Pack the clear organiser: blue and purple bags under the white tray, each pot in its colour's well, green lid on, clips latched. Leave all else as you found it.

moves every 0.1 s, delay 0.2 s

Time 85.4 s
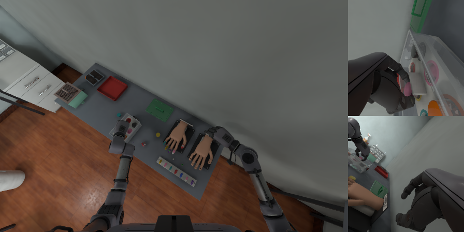C569 R550680290462581546436442550017t515524624i522569625m505544574r489540566l473537560e595640179 L406710313445574539455513412013t514473624i522434625m505456569r489460561l473462555e433655197 E500569

L499476500496499494500m500500497r500499497l500499498
L503472498495500491500
L509476494494500490500m500500497r500499498l500499498
L518485488492499488500
L524495484491499487500
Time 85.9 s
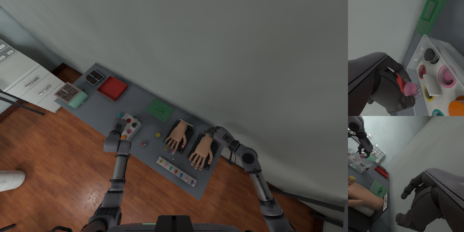C569 R550680290462581546436442550017t515524624i522569625m505544574r489540566l473537560e595640179 L407703312451579535456512411013t514473624i522434625m505456565r488459557l473462553e431654196 E500569

L524504484492499488500t504486496m500499499r500499500l500499499
L519511487493499489500
L511518492
L504521497
L501515499
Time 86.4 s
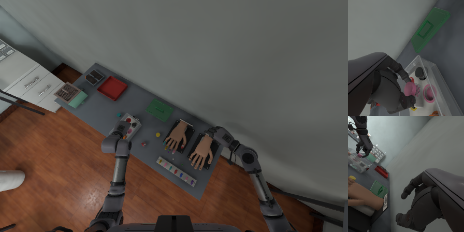C569 R550680290462581546436442550017t515524624i522569625m505544574r489540566l473537560e595640179 L417701305468592523460509409013t515473624i522434625m505456563r488457556l472460551e433654193 E500569

hold
hold
hold
L499505499
L498509498
L498510498
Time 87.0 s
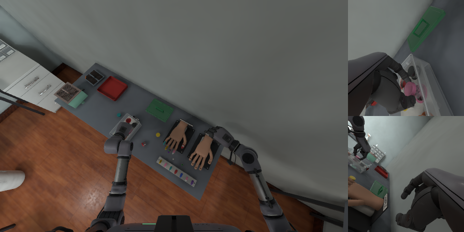C569 R550680290462581546436442550017t515524624i522569625m505544574r489540566l473537560e595640179 L419707304469593522460509409013t515473624i522434625m505455563r488457556l472460551e434654193 E500569

L499508500
hold
L500502500
L500500500
hold
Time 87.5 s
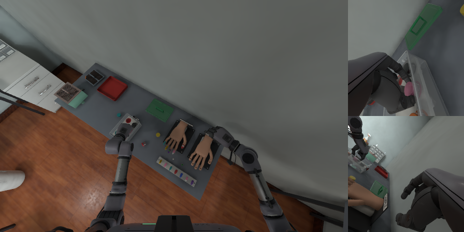C569 R550680290462581546436442550017t515524624i522569625m505544574r489540566l473537560e595640179 L418711303469593522460508409013t515473624i522434625m505455563r488457556l472460551e434654193 E500569

Lt502490498i499511497
Lt501496499i500504499
Lt500501500i500499500
hold
Lt500501500i500499500
Li500499500
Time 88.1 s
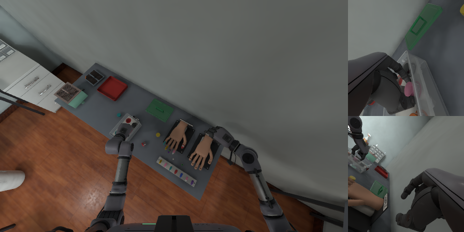C569 R550680290462581546436442550017t515524624i522569625m505544574r489540566l473537560e595640179 L418711303469593522460509409015t515474624i522433626m505455563r488457556l472460551e434654193 E500569

Lt500503500i500497500
Lt500503500i500497500
Lt500503500m500500502r500501501l500501501
Lm500501506r500501505l500501504
Lr500503507l501502505
Lm500500506r500502507l500502505
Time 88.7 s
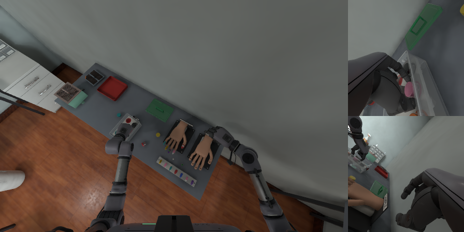C569 R550680290462581546436442550017t515524624i522569625m505544574r489540566l473537560e595640179 L418711303469593522460509409021t515478624i523429626m505455564r488458557l472461551e434654193 E500569

Lm500500506r500501505l500501505
Lr500500503
Lm500500503
Lr500500501
Lm500500501
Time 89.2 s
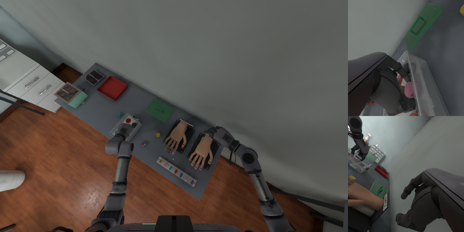C569 R550680290462581546436442550017t515524624i522569625m505544574r489540566l473537560e595640179 L418711303469593522460509409021t515478624i523429626m505456573r489460565l473463558e434654193 E500569

L500497500500500499500t500502500i500499500
L502486498500498497500t500505500i500495500
L503476497500496494500
L505476494500492490500
L507482492500490487500
L508489490499488486500
